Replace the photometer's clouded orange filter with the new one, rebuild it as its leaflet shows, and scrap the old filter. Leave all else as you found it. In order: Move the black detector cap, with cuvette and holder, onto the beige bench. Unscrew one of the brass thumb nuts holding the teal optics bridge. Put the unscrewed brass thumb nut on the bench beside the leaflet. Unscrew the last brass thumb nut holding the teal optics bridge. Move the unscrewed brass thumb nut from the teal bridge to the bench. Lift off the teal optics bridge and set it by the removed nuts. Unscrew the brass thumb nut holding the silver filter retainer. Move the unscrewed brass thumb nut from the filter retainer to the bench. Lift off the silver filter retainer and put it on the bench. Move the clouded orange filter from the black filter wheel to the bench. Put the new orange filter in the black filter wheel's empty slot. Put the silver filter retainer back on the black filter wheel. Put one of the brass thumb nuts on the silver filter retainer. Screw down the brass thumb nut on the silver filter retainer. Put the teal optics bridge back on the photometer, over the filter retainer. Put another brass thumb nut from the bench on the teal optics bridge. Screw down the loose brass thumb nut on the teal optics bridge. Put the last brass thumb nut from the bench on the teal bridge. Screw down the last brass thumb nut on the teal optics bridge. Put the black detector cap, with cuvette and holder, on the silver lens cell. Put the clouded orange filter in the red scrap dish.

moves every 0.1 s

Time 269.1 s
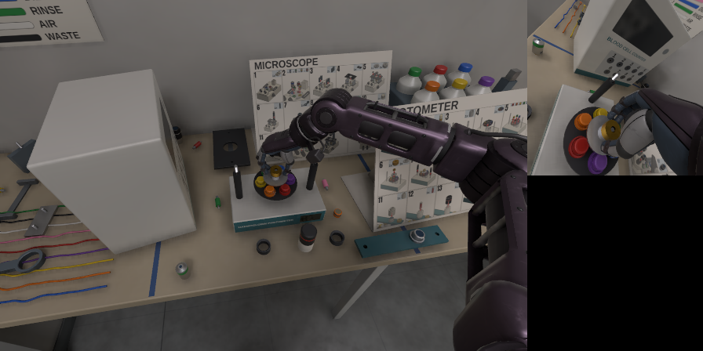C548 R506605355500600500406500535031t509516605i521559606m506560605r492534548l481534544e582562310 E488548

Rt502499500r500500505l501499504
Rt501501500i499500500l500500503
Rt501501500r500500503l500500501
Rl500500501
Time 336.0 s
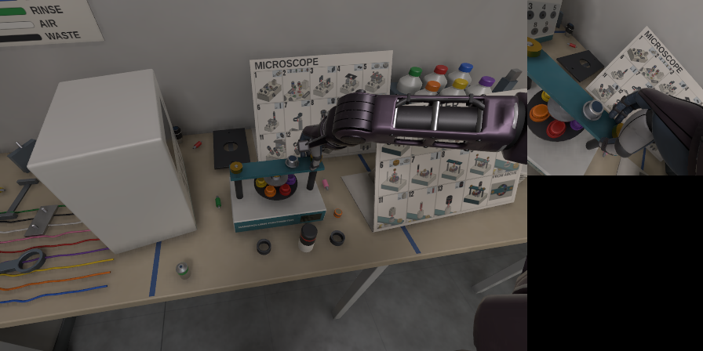C548 R527598356499600500477499597032t514518604i520562605m505564605r491534556l482533550e591541303 E488548

R528499497e520504480
R526501505
R515501511i498494500m500494499
R501500514i498493500m500498500
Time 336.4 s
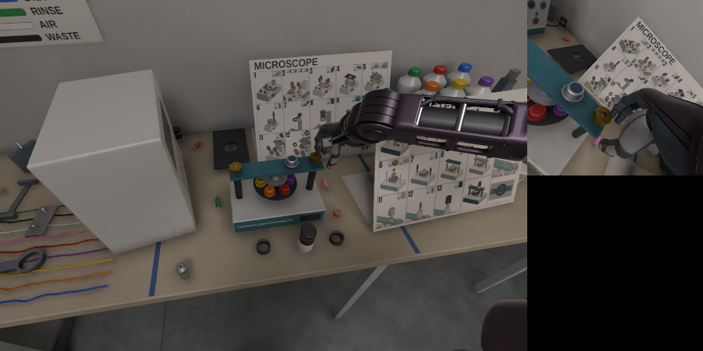C548 R535598359499600500477500597033t513517604i520563605m505562605r491534556l482533550e596543298 E488548

R484499514i500498500
R472500510m500501500
R470500501i500501500
R472499492t506506500i500501500
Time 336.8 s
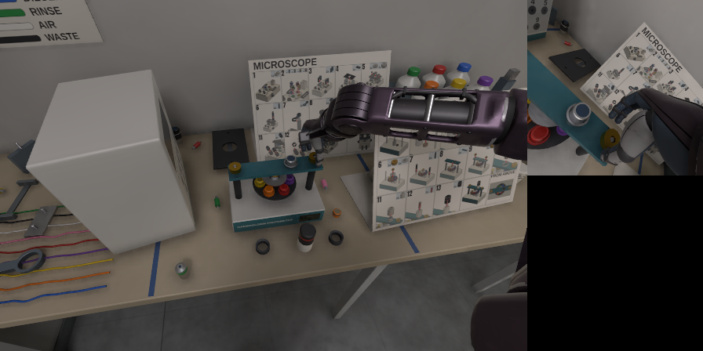C548 R525598362500600500477500597041t508508604i520561605m505562605r491534556l482533550e588542305 E488548

R482499487t509512500
R498500484t504507500e506498494
R516500485t501501500
R524499489t499499500
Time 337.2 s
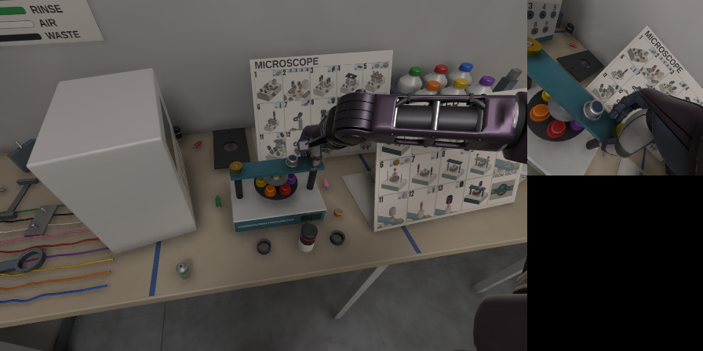C548 R527598356499600500477500597032t514518604i520562605m506564605r491534556l482533550e591541303 E488548

R515499500
R503500508m499494499
R499500507m499494499
hold
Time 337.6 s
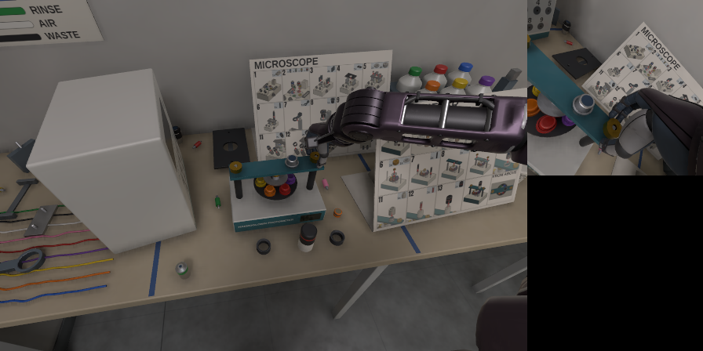C548 R529598358500600500477500597032t513517604i520562605m505562605r491534556l482533550e592542301 E488548

R499500500m500500501
Rm500501500
R499499498m500501500
R500499493
R504499489
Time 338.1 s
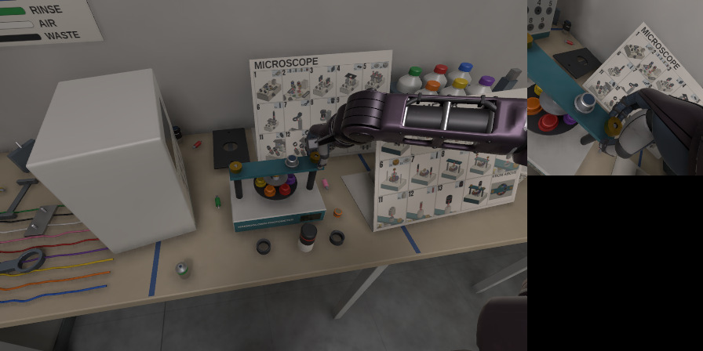C548 R529598358500600500477500597033t513517604i520562605m505562605r491534556l482533550e593542301 E488548

R513499494
R519499503m500496500
R514499510i499494499m500495499
R501500515i499493500m500499500
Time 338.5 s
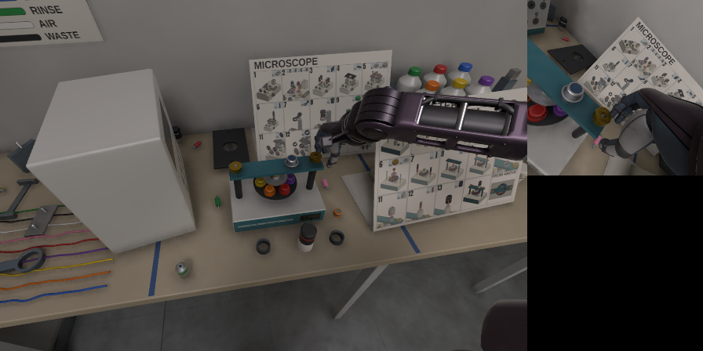C548 R535598359499600500477500597033t513517604i520563605m505562605r491534556l482533550e596543298 E488548

R484500514i500498500e484493516
R473500510
R470499501i500501500
R472499492
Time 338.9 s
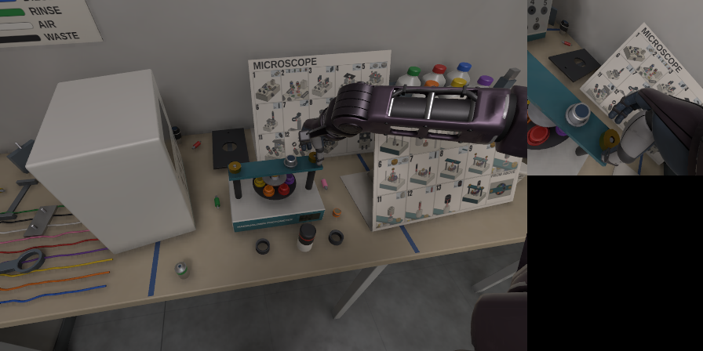C548 R525598362500600500477500597041t507508604i520561605m505562605r491534556l482533550e588541305 E488548

R482499487t510512501
R497500484
R515499485500500500500t501502500
R526499489t499499500
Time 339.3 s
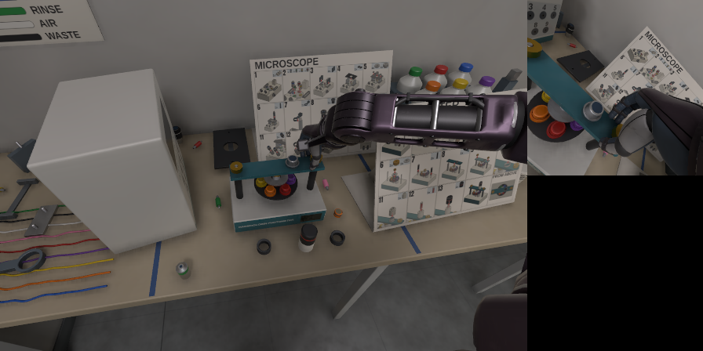C548 R525598357500600500477500597031t514518605i520562605m505562605r491534556l482533550e591541303 E488548

R529500497
R526501505
R515500511m500494499
R501500515i499493500m500499500
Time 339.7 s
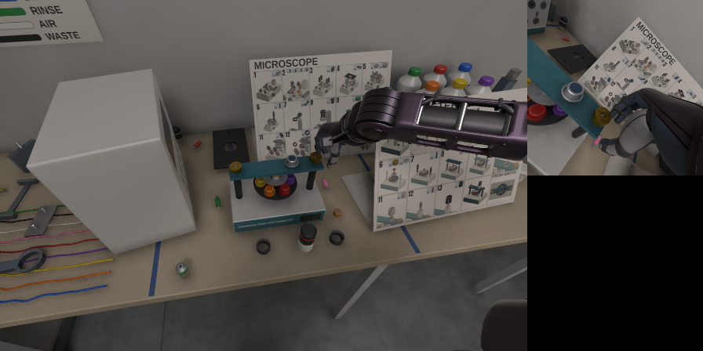C548 R535598359499600500477500597033t513517605i520563605m505562605r491534556l482533550e596543298 E488548

R483500514i500498500e486494515
R472500509e479493520
R470499501i500501500e481495517
R472498493t507506500
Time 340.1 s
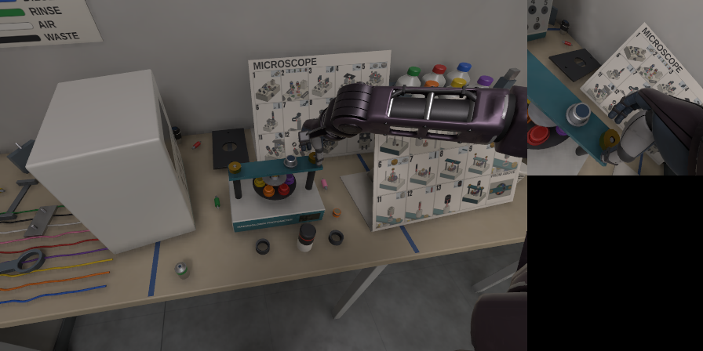C548 R526598363500600500477500597042t504507604i520561606m505562606r491534556l482533550e588541305 E488548

R482499487t510512500
R497500484
R516499485t501502500
R526499489t499499500
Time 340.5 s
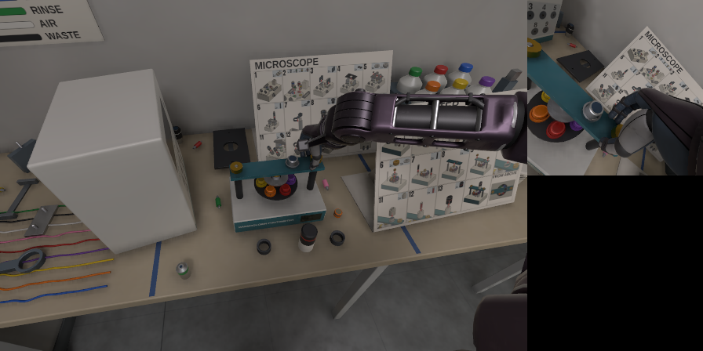C548 R525598357500600500477500597031t514518604i520562606m505562606r491534556l482533550e591541303 E488548

R528500497
R525500505m499495499
R515500511m499494498
R501500515i498493499m500499499
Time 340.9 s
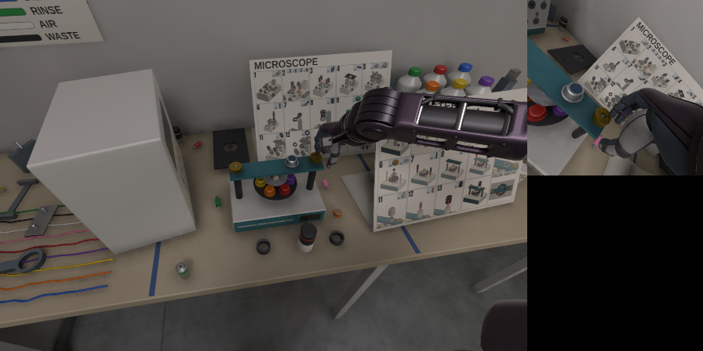C548 R535598360499600500477500597032t513517604i520562606m505561605r491534556l482533550e595543298 E488548

R484500514i499498499e484494516
R473500509
R470499501
R471499493
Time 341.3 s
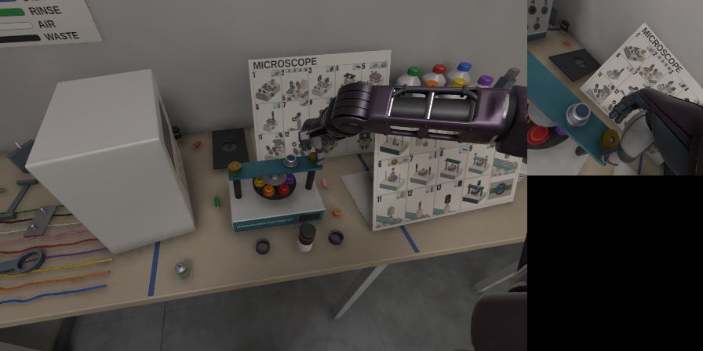C548 R525598362500600500477500597041t507508604i519561605m505562605r491534556l482533550e588541305 E488548

R482499487t510512501i501501501
R497500484t505508500
R516499484t501502500
R526499488t499499500
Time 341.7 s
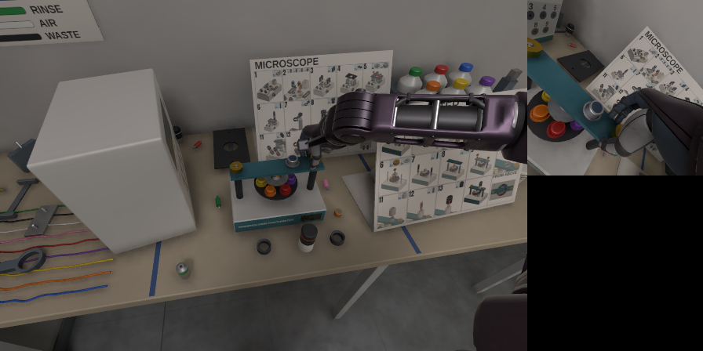C548 R527598356500600500477500597032t514518605i520562606m506564605r491534556l482533550e591541303 E488548

R528500497
R526501505e514501485
R516500511i498495499m499494499
R501500515i498493499m500498500
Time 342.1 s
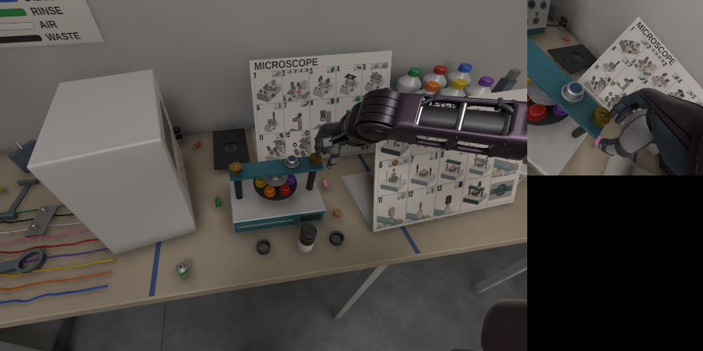C548 R535598360500600500477500597033t513517605i520562605m505562605r491534556l482533550e595543298 E488548

R483500514i499498500
R472499510m500501501
R470499501
R472499493t506506500
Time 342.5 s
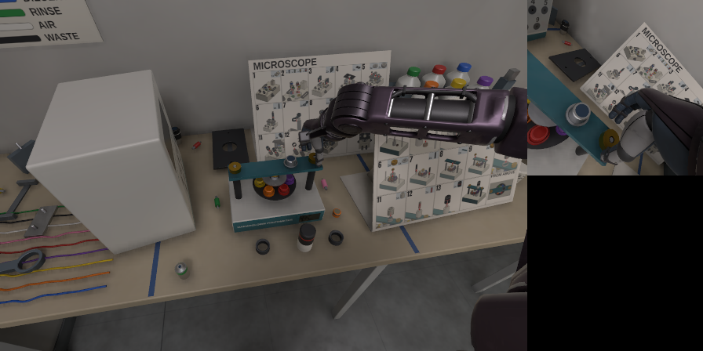C548 R526598363500600499477501597042t505507604i519561606m505562606r491534556l482533550e588541305 E488548

R482499487t510512500
R497500484
R515500485t501502500e515500486
R524499489t499499500
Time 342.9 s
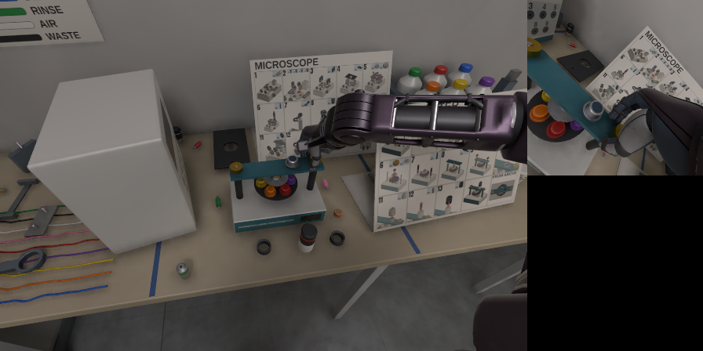C548 R527598356500600500477500597032t514518604i519561606m505564606r491534556l482533550e590541303 E488548

R516499500
R503500508t499499500m500495499
R499500508i500499499m500494498
Rm500498499
